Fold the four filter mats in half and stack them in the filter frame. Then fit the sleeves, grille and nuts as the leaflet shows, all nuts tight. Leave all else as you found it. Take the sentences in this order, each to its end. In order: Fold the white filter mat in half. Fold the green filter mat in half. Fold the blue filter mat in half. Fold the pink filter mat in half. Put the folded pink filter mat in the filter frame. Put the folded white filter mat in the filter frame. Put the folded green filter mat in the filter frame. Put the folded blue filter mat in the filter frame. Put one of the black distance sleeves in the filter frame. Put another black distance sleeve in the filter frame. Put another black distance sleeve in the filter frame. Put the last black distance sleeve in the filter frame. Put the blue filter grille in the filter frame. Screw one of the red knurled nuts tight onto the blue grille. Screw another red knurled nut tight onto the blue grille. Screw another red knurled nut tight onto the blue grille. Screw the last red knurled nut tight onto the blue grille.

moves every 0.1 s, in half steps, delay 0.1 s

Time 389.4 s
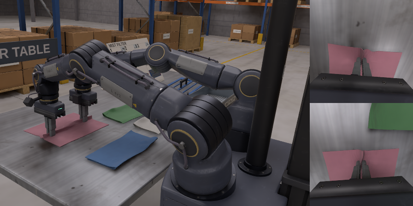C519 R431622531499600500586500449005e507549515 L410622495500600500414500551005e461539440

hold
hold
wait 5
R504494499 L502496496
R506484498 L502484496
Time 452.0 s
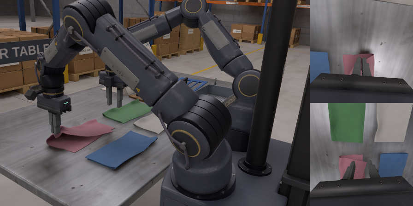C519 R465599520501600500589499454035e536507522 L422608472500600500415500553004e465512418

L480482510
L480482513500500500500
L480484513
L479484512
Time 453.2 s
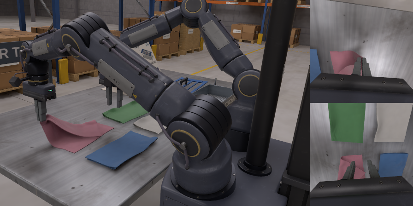C519 R465599520500600500589499454035e536507522 L408601480500600500415500553004e461522426

L483500508
L486500508
L488500507
L491500505
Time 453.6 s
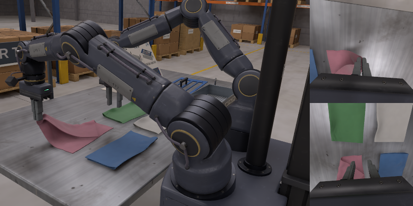C519 R465599520500600500589499454035e536507522 L404602482500600500415500553004e460527429

L494500502
hold
L502498499
hold
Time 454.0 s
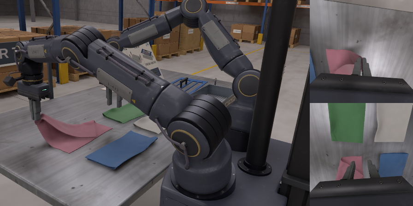C519 R465599520501600500589499454035e536507522 L402602483500600500415500553004e459530431

L502500499
L497510502
L494522505
L494528505
L494524505
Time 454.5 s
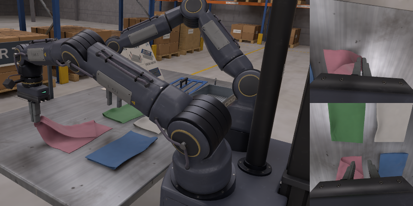C519 R465599520501600500589499454035e536507522 L401605484500600500415501553004e459532432

L495520504
L497514502501500502510
L498512501501500502508
L500508500500500500519
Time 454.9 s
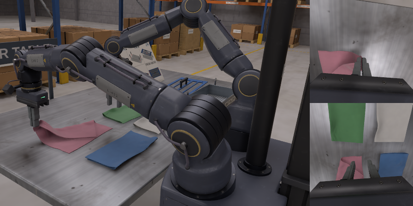C519 R465599520501600500589499454035e536507522 L400609485500600500415500553005e458537433

L500504500
L500504500500500500520
hold
L503500498500500500507
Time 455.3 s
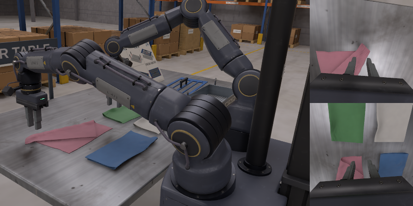C519 R465599520501600500589499454035e536507522 L399611485500600500415500553034e458539434

L503492498
L505484496500500500503
L508474497
L509470495
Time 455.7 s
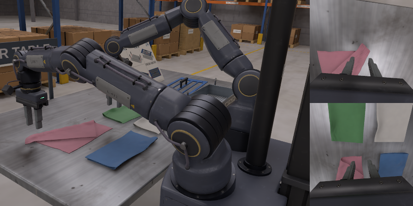C519 R465599520501600500589499454035e536507522 L399609485500600500415500553040e458538434

L506478498
hold
L502498499
hold
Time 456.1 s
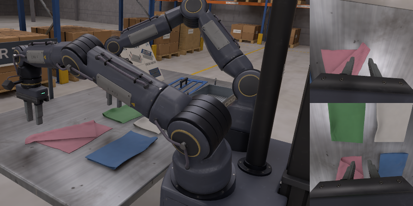C519 R465599520501600500589499454035e536507522 L400605485500600500415501553040e458535433

L503498498
hold
R502500499 L509494495
R498504497501502502500 L520488490501500502500
R493508495 L530480484501498502500
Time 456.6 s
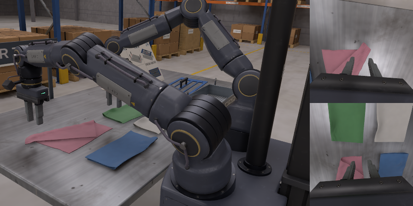C519 R465600520500600500589500454035e536507522 L401605484500600500415500553040e458534433

R491510495500502500500 L537478479
R489512496500502500503 L543482477500498500497
R489514496 L549486474500498500497
R488514494501502502500 L554492475
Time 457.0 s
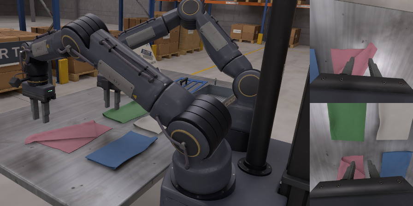C519 R462602519500600500588500452035e534509522 L409602480500600500414500552040e461523426

R485514494 L554498475502498499500
R485516494 L554508478502496499500
R486516496 L552514479
R488514497 L551520480500498500500
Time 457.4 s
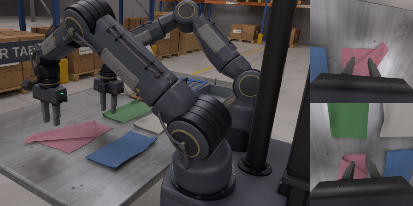C519 R459606518500600501588500452038e530511521 L420602475500600501413499550037e465512420

R488512497 L548524483
R490510497 L540526486499498498500
R490510497 L535526490499498498500
R494506499 L525518493500498500500
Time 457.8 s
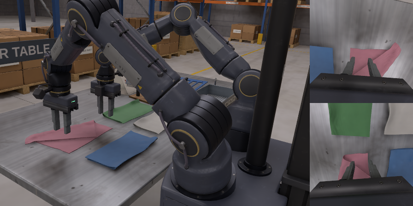C519 R456608518500600501588500452038e527514521 L428608472500600501413500548037e468508417

R499502498 L513508497
hold
hold
L502498499
R503504500 L502502496
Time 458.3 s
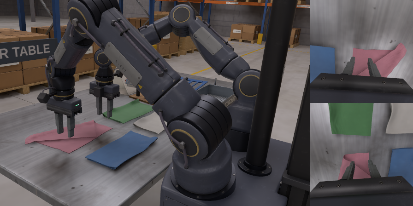C519 R456609517500600501588501452038e526515520 L431609472500600501412500548037e468508417

R504512499498498501500 L503510490498498501500
R506520498 L503520488
R505526496499498498500 L503526488
R505530496 L503530490499498498500
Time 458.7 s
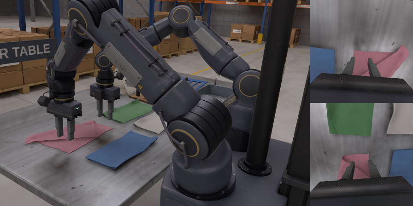C519 R456612517499600500588500452038e526516521 L431613470499600500412500547037e468508417

R503532498 L501530494
R504530499 L502528499
R503524500 L502524499
R503516500 L503516498
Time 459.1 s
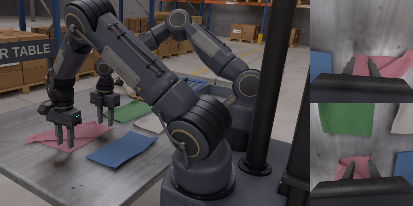C519 R456619517500600500588500453038e524519522 L431619469500600499412501547037e466511418

hold
R502500499
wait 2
R502500499 L503500500
R502502499 L503502500
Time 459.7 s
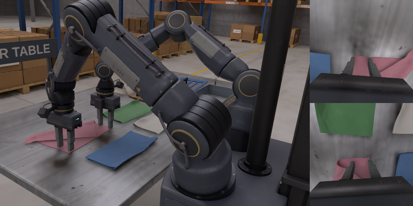C519 R456621517500600500588500453038e523520522 L431621469500600499412500547037e465512419

R502504499 L503504500
R502504499 L502506499
R503506500 L502506499
R503506500 L502504499
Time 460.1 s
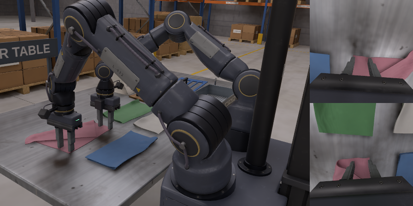C519 R456622517500600500588500453038e523521522 L431622469500600499412500547037e465512419

R503506500500500500497 L502504499500500500497
L502504499500500500509
L502504499
hold
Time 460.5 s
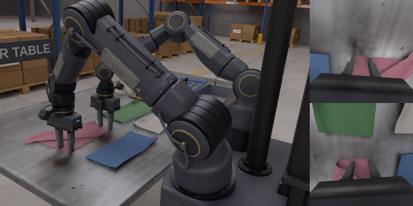C519 R456622517500600500588500453035e523521522 L431622469500600500412500547037e465513419

R502506499
L502504499
R503504500500500500497 L502506499500500500496
L502504499
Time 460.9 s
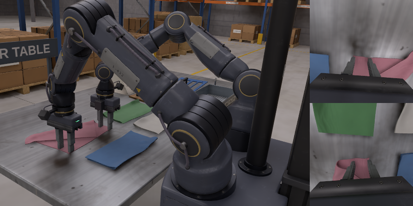C519 R456622517500600500588500453032e522521522 L431622469500600500412500547036e465513420

R504504499
hold
hold
hold
R504506499499500498494 L502504499500500500495
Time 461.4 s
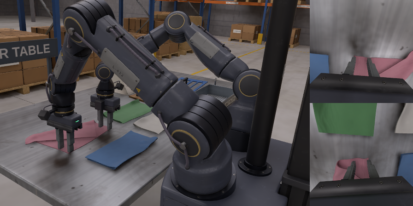C519 R456622517499600500588501453032e523521522 L431622469500600500412500547032e465513419

R504504499
hold
hold
L503504498
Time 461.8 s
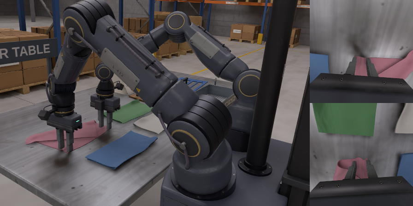C519 R456622517500600499588500453027e523521522 L431622469500600500412500547027e465513419

R504506499
R504506499500500500495 L503504498499500498494
hold
R504504499
hold
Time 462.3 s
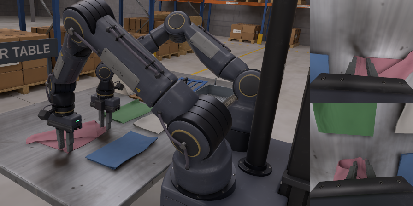C519 R456622517499600499588501453022e523521522 L431622469500600500412500547023e465513419

R504504499500500497495 L503506498500500500496
hold
R502506499
R502506499500500500500 L503504498
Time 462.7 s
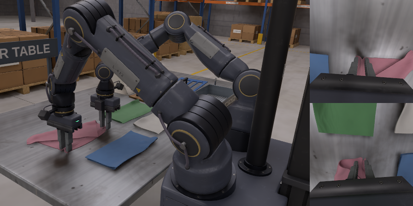C519 R456622517500600500588500453018e522521522 L431622469500600500412500547018e465513419

R504504499500500500496 L503504498497500500494
hold
R504506499
hold
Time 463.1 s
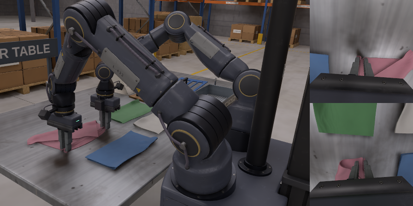C519 R456622517499600500588500453014e523521522 L431622469500600500412500547013e465513420

R504504499500500500495 L503506498500500500497
L502506499500500500497
R504506499
L503504498
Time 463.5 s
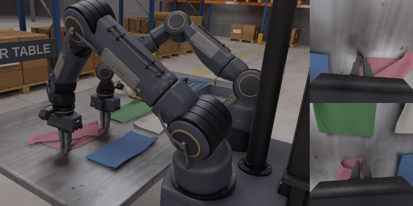C519 R456622517499600500588501453009e523521522 L431622469499600500412500547009e465513420

R504506499499500498497 L503504498500500500497
R504504499499500498504
R503506498499500498490
hold
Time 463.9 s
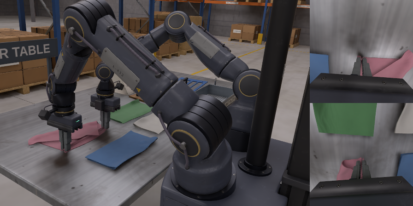C519 R456622517499600499588500453005e523521522 L431622469499600500411499546005e465513420

R504504499
hold
hold
hold
R504506499
hold
hold
hold
R504504499
hold
R504506499
hold
hold
hold
hold
R504504499
hold
L503506498
R504506499
L503504498
hold
hold
hold
R504504499
hold
hold
R504506499
hold
hold
L502506499
hold
hold
L503504498
hold
hold
hold
R504504499
hold
hold
R504506499 L503506498
hold
hold
L503504498
hold
hold
hold
R504504499 L503506498
hold
hold
R504506499 L503504498
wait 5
L503506498
hold
hold
L503504498
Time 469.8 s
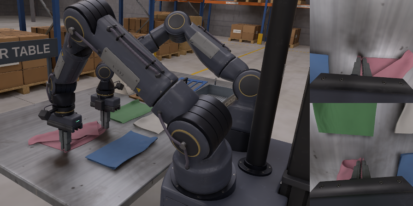C519 R456622517499600499588500453004e523521522 L431622469499600500411499546005e465513420

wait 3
R504496499502500499500 L502496499499502498500
R504488499 L502488499
R504480499502500499500 L502480499500502497500
R503472498 L502472499
R502468499 L502470499
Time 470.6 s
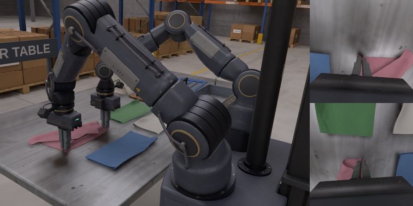C519 R457620517500600500588500453004e523520521 L431620469501600500412501547005e465512419

R502468499 L502470499
R501466502 L500468500
R502466499 L500466500
R502462499 L503462500
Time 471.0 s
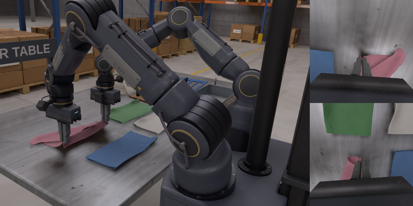C519 R457614517500600500588500453004e525517521 L431614469501600500412501548005e467509417

R503460500 L503460500
R503460500 L503460500
R502460499500502500500 L500460500
R502456499 L500456500
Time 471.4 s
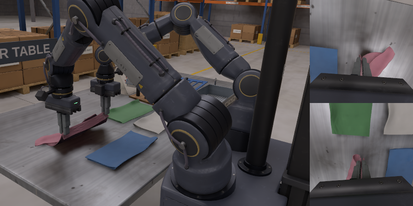C519 R457606517500600500588500453004e528513520 L431606469501600500412501548005e469506415

R502454499 L502456499498502501500
R504454499 L503454500
R506452498 L504454499500502500500
R508452497500502500500 L504452499
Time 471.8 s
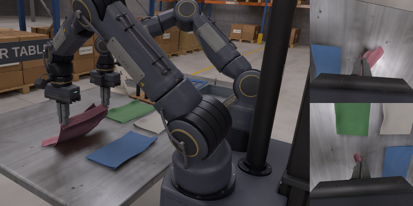C519 R457597517500600500588500452004e530510519 L431597470500600499412501548005e471503413

R508452497 L505452496
R509452498500502500500 L506450498500502500500
R510450497500502500500 L508450497
R513450494 L508450497500502500500
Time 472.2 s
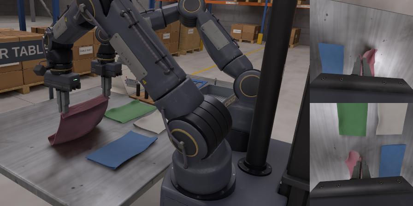C519 R458587516500600500587500451004e533506518 L431587469501600500413501549005e474500410

R512452493500502500500 L509452495500502500500
R512454493500504500500 L509454495
R515456493 L512456496500502500500
R515460493 L512460496
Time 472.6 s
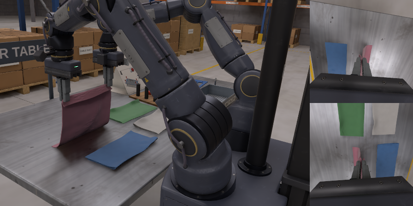C519 R460577515500600500587500450004e537502516 L433577469501600500414501550005e477497408

R517462492 L511460494500502500500
R518464491500502500500 L514464492
R520468490 L518468491500502500500
R521470488 L520470490
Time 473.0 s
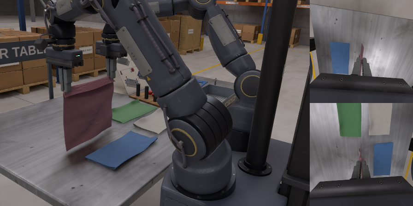C519 R463569514500600500586500449004e541499515 L435569467501600500414501551005e480494406

R526472487 L521470488
R527474486499502498500 L524472486
R526474487 L527474486
R526478487 L524478486500502500500
